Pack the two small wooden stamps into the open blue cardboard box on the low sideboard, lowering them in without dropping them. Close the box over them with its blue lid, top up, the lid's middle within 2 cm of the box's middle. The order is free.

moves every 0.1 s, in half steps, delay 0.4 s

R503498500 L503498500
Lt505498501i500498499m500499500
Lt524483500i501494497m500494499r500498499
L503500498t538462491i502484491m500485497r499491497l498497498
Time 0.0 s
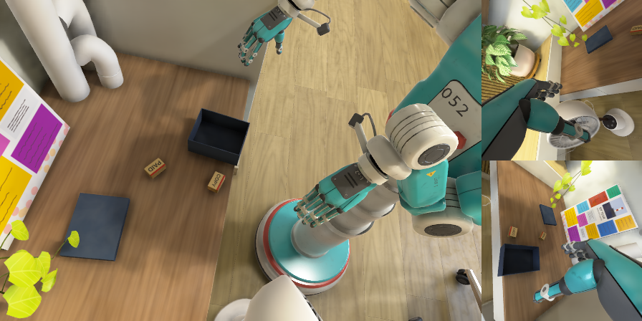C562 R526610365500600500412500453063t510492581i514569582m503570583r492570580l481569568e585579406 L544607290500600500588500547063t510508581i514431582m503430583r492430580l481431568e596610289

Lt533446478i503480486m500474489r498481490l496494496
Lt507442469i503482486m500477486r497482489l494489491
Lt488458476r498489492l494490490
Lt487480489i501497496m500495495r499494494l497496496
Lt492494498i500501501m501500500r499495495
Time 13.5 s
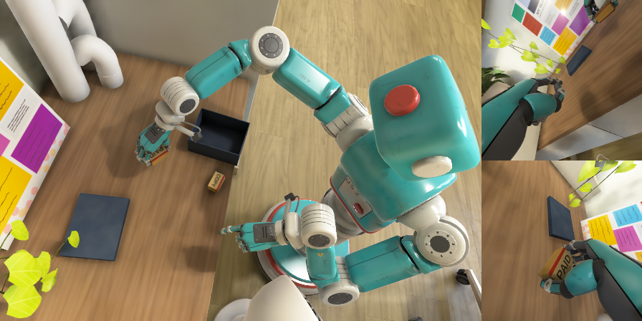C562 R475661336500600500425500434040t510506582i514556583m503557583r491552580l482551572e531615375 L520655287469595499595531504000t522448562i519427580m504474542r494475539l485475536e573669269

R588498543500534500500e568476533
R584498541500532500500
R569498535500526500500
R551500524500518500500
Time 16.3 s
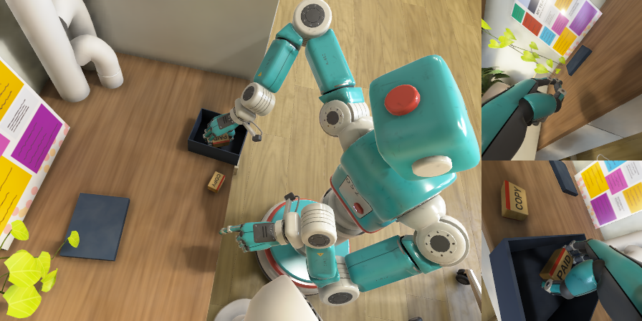C562 R510675354500600500403500476040t510507582i514556583m503557583r492552581l482551572e556612396 L520655287469595499595531504000t522448562i519427580m504474542r494475539l485475536e573669269

R503500500
hold
Rt501517497i499490499m500493499r501498500
R503498500t500506500i500497500m500497500r500499500
R503492500t500499500i500501500m500501500r500501500l500501500
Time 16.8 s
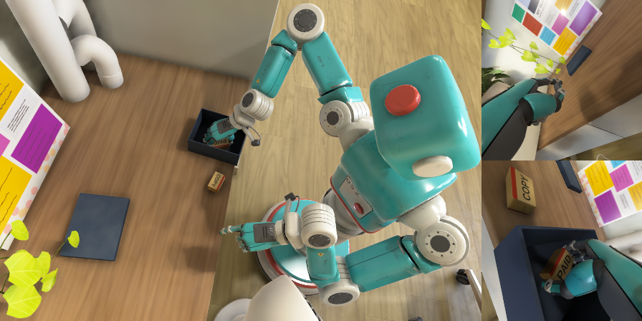C562 R510678354500600500403500476040t510507582i514556583m503557583r492552581l482551572e554616397 L520655287469595499595531504000t522448562i519427580m504474542r494475539l485475536e573669269

R503478500t500497500i500503500m500503500r500504500l500504500
R503460500t500496500i500505500m500505500r500506500l500506500
R504438499t500484498i500512499m500513500r500516499l500515496
R503424498499496498500t500488499m500510500l500512496
R504432495497490500500t500493499r500509499
R503452490494482499500r500504500l500503499
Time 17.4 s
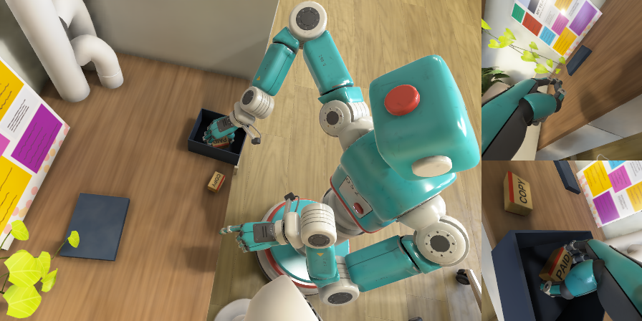C562 R510676354500600500403500476045t510504582i514559583m503559583r492554581l482554572e555614397 L520655287469595499595531504000t522448562i519427580m504474542r494475539l485475536e573669269

R502476489493474498500l500501500
R501492484492470499500t500501500l500501500
R501498484492468499500
R501500484492468496500
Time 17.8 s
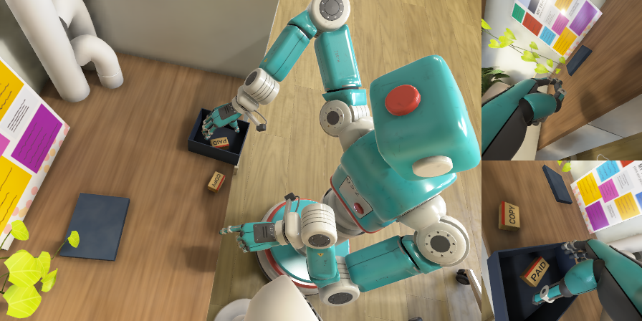C562 R510662353500600499404500471063t510491581i514570582m503570583r492569580l482567568e561604394 L520655287469595499595531504000t522448562i519427580m504474542r494475539l485475536e573669269

R501500484492468496500
R502500483492468499500
R503500485492466499500
R503500485493466498500
